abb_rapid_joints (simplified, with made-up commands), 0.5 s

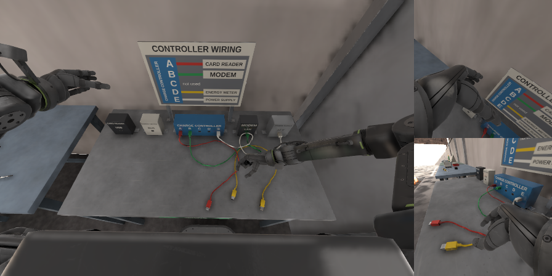R joints 89 48 -146 101 19 25 90, 368 -145 70, -47 46 -75, 69 72 1, 18, tips 12 18 105, 13 61 106, 5 36 62, -8 34 55, -18 33 50. L joints -10 73 30 141 52 -64 121, 468 293 432, 62 -64 -45, -67 -73 11, 81, tips 13 10 103, 18 -89 104, 3 -89 105, -11 -90 102, -24 -88 86. Torso joints 826. Base. Camera 125 2 665, 57 1 -82, 2 -100 0
T_ROB_R: MoveAbsJ [89.4,48.3,-146.3,100.7,19.4,25.2,90.3], v10, fine, tool0;
T_ROB_R: g_MoveTo 18.1;
T_ROB_R: Set_thumb [12.3,17.7,104.5];
T_ROB_R: Set_index [12.8,60.6,105.7];
T_ROB_R: Set_middle [5.4,36.2,62.2];
T_ROB_R: Set_ring [-8.4,34.3,55.0];
T_ROB_R: Set_little [-17.6,32.9,49.8];
T_ROB_L: MoveAbsJ [-10.0,73.4,29.5,141.1,52.0,-63.9,120.9], v10, fine, tool0;
T_ROB_L: g_MoveTo 80.6;
T_ROB_L: Set_thumb [12.7,10.3,103.3];
T_ROB_L: Set_index [17.8,-89.0,104.3];
T_ROB_L: Set_middle [3.3,-89.5,105.3];
T_ROB_L: Set_ring [-10.6,-90.1,102.1];
T_ROB_L: Set_little [-23.7,-87.9,85.7];
Set_torso [825.6];
Set_base [0.0,0.0,0.0];

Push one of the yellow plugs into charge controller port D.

T_ROB_R: MoveAbsJ [86.4,37.9,-146.2,91.0,3.4,39.0,96.0], v100, fine, tool0;
T_ROB_R: g_MoveTo 18.8;
T_ROB_R: Set_thumb [12.4,17.5,105.0];
T_ROB_R: Set_index [12.8,60.4,105.7];
T_ROB_R: Set_middle [5.3,36.3,62.7];
T_ROB_R: Set_ring [-8.5,34.4,54.5];
T_ROB_R: Set_little [-17.3,32.9,49.8];
T_ROB_L: MoveAbsJ [-10.0,73.4,29.6,141.1,52.1,-64.0,120.9], v10, fine, tool0;
